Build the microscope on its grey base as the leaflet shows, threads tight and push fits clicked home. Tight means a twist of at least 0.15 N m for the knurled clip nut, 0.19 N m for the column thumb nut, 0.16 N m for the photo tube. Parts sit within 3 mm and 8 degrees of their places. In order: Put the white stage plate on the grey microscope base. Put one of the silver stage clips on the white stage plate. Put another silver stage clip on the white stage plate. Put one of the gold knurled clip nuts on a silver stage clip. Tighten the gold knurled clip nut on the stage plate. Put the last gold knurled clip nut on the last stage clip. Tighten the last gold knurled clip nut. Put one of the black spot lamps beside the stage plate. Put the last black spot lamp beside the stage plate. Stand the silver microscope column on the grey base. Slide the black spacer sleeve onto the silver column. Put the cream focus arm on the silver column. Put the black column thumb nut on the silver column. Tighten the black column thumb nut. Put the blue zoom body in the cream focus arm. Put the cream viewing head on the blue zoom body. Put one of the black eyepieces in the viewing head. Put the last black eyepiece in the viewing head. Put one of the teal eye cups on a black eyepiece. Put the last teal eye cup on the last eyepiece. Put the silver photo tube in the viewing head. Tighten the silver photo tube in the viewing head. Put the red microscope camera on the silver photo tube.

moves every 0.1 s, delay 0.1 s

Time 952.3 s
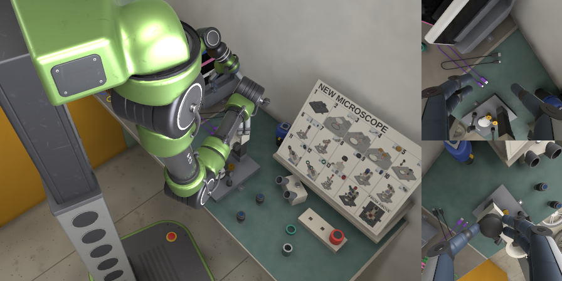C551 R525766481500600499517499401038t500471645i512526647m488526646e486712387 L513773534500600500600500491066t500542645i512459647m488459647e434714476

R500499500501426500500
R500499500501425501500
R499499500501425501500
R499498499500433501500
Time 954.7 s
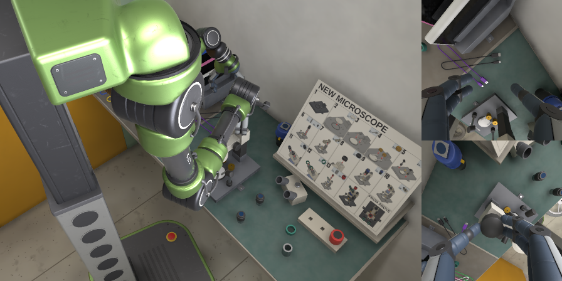C551 R525766481500600500484499401032t500474645i512524647m488524647e485713386 L513773534500600500600500491066t500542645i512459647m488459647e434714476

hold
hold
hold
R500499499500499500500t500505499i500496499m500496499
R500499498500494500500t500501500i500499500m500499500
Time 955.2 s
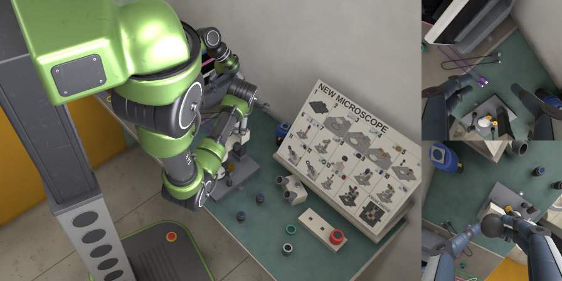C551 R525766481500600500479500402033t500474645i512524647m488524647e485713386 L513773534500600500600500491066t500542645i512459647m488459647e434714476

R500499498500476500500t500499500i500501500m500501500
R499499498499456499500t500498500i500502500m500503500
R499499499500440500500t500498500i500503500
R499499499500432500500i500502500
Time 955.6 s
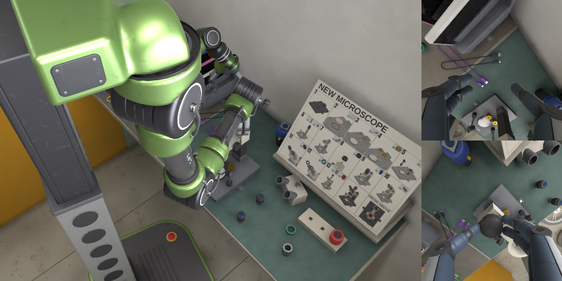C551 R525766481501600499511499401037t500472645i512526647m488526647e486713387 L513773534500600500600500491066t500542645i512459647m488459647e434714476

R499499499501428501500
R499499500501429501500
R499499500501448501500t500500499
R499498500501471501500
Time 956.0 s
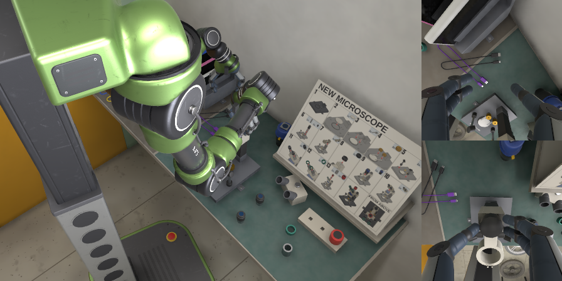C551 R525766481501600500580499440039t500471645i512527647m488527647e492710395 L513773534500600500600500491066t500542645i512459647m488459647e434714476

Rt500501500i500501500m500501500
Rt500500501
hold
hold
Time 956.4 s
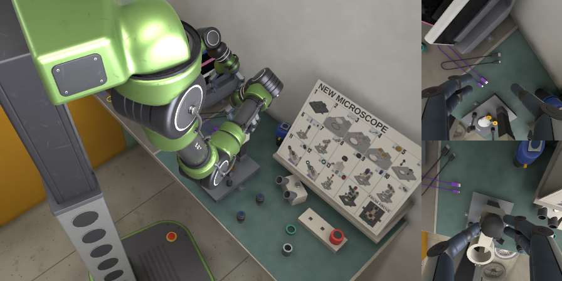C551 R524766481500600500589500454040t500471646i512528647m488528647e495708399 L513773534500600500600500491066t500542645i512459647m488459647e434714475

R500500499500501500500t500505500i500494500m500495500
R500500499500502500500
Rt500502499i500498499m500498499
R499500499500505500500t500504499i500497499m500498499
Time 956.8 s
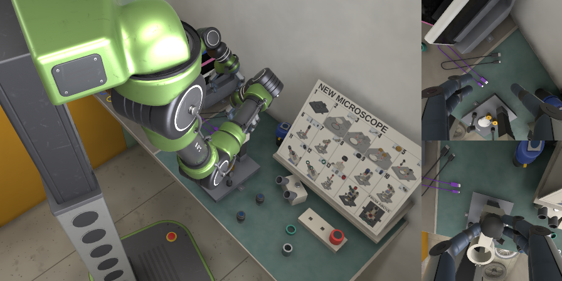C551 R525766481500600500588500452035t500473646i512525647m488525647e495708399 L513773534500600500600500491066t500542645i512459647m488459647e434714475

R499500499500524499500t500508498i500495498m500495499
R500499499500546499500t500509497i500494498m500494498
R500499499500562500500t500509497i500493498m500493498
R500499498501569500500t500509498
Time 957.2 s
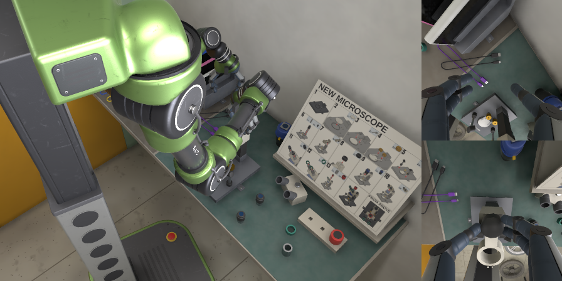C551 R525766481501600499568499427033t500474645i512524646m488524646e493710395 L513773534500600500600500491066t500542645i512459647m488459647e434714475

R500499499501570500500m500494499
R500499499501568500500
R500498500502550499500
R500498500502528499500
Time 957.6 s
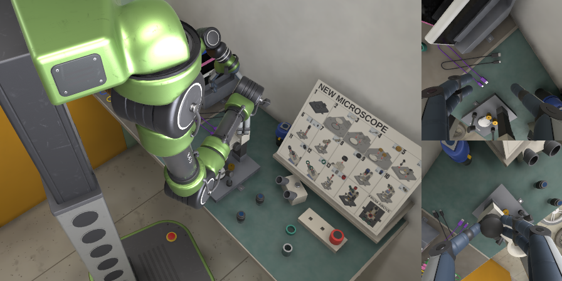C551 R525766481500600499489499401032t500474645i512523646m488524646e485713386 L513773534500600500600500491066t500542645i512459647m488459647e434714476

hold
R499499499
R499499499
hold
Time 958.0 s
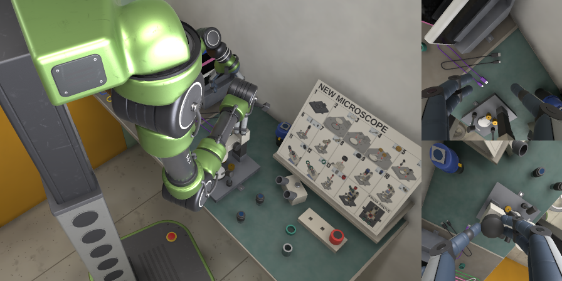C551 R525766481500600500480500402032t500474645i512523646m488525647e485713386 L513773534500600500600500491066t500542645i512459647m488459647e434714476

hold
hold
R498499499500501500500
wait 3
R499499499500500500500t500505499i500497500m500496499
R499499499500496500500t500501500i500499500m500499500
R498499499500483500500t500499500i500501500m500501500
R499499499500469500500t500498500i500502500m500503500
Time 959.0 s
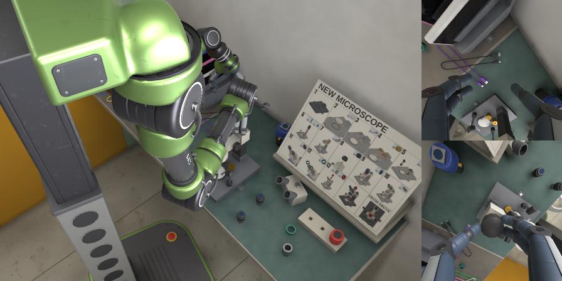C551 R525766481500600500481500402033t500474646i512524647m488525647e485713386 L513773534500600500600500491066t500542645i512459647m488459647e434714475

R499499499500458500500t500498500
R500499499501455500500
R499499499501466500500
Ri500501500
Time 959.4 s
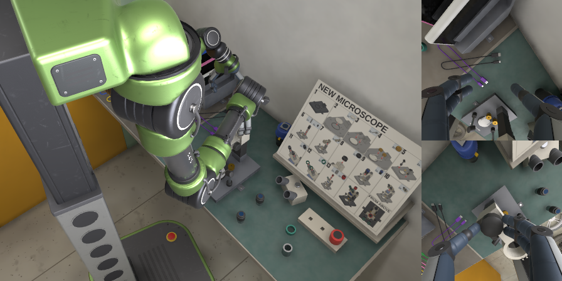C551 R524766481501600500528499404038t500471646i512526647m488527647e488712389 L513773534500600500600500491066t500542645i512459647m488459647e434714476

hold
Ri500501500
hold
hold
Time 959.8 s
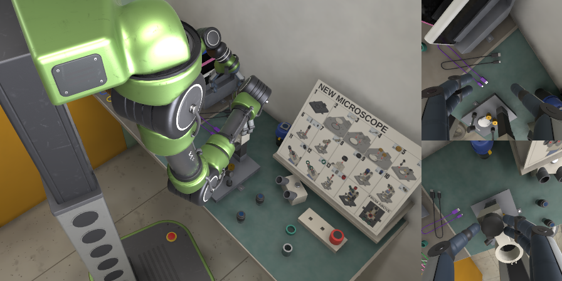C551 R524766481501600500538500407039t500471646i512527647m488528647e488712389 L513773534500600500600500491066t500542645i512459647m488459647e434714476

hold
hold
R501500499i500501500
hold
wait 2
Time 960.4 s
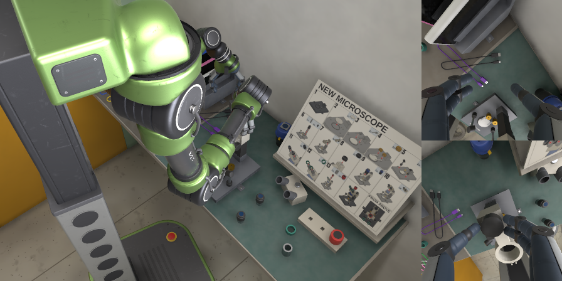C551 R525766481501600500538500407039t500471646i512528647m488528647e488712389 L513773534500600500600500491066t500542645i512459647m488459647e434714476

Rt500505500i500495500m500496500
Rm500495500
Rt500501500i500499500m500499500
Rt500507498i500496499m500496499
Rt500516494i500489496m500489496
Rt500523490i500483494m500483494
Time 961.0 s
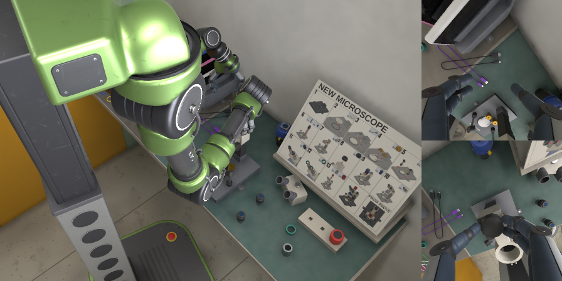C551 R525766481501600500538500407033t500474646i512525647m488525647e488712390 L513773534500600500600500491066t500542645i512459647m488459647e434714476

Rt500522491
R499499498500502500500t500523491i500483494m500482494
R500498498500505500500i500483495
R500498498500508500500
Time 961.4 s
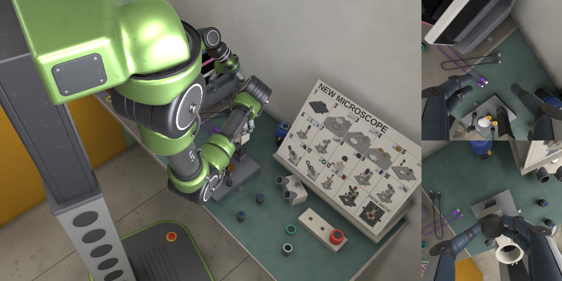C551 R525766481501600500536500407031t500476644i512523646m488524646e488712390 L513773534500600500600500491066t500542645i512459647m488459647e434714476

R499499498500510500500
R499499498500508500500
hold
hold
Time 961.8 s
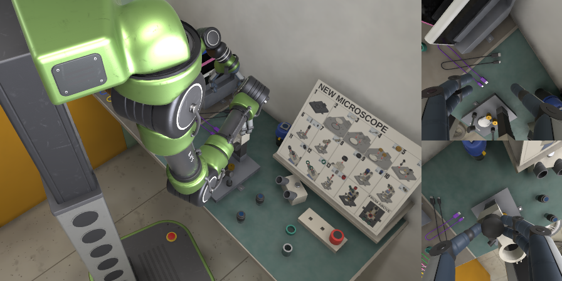C551 R525766481501600500528499404031t500476644i512523646m488524646e488712389 L513773534500600500600500491066t500542645i512459647m488459647e434714475

hold
Rt500517494i500487496m500486496
R499499498500500500500t500506499i500496499m500495499
Rt500499500i500501500m500501500
R499498498t500498500i500502500m500502500 L501499498
R499495498500500500500t500498500i500503500m500503500 L508500493
R500490499t500497500i500504500m500504500 L518500487501500499500
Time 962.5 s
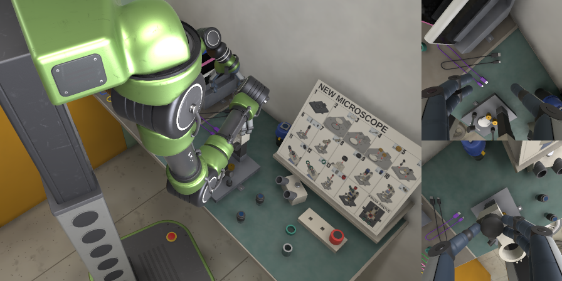C551 R525766481501600499528499404036t500472645i512525646m488526646e487712389 L514773534500600500600500491066t500542645i512459647m488459647e434714476

R501481498502500498500t500488500i500513500m500512500 L534501476501501498500
R505474494505500496500t500478500i500520500m500519500 L548502467501501497500
R516475478512498491500t500474500i500526500m500525500 L558503460500501497500
R530482461517497485500t500479500i500522500m500523500 L563504457500501497500
